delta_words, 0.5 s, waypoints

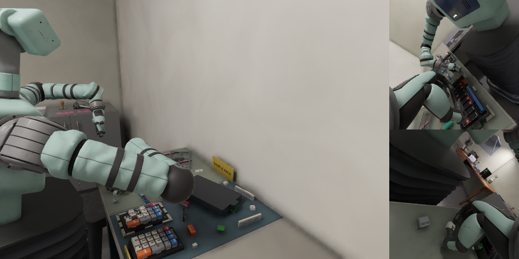R -281 491 760, 0 100 0, -95 0 30, 11, tips 14 23 91, 15 56 92, 5 37 63. L -402 342 959, 0 100 0, -55 0 83, 17, tips 14 -19 91, 14 -60 92, 5 -37 62. Base. Camera 1297, 1 30 95, 100 -2 0

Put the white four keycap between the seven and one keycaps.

R down 1 ccw 1 close 7t500505500i500495500m500500500 L right 0 open 1t500501500i499500501m500500500
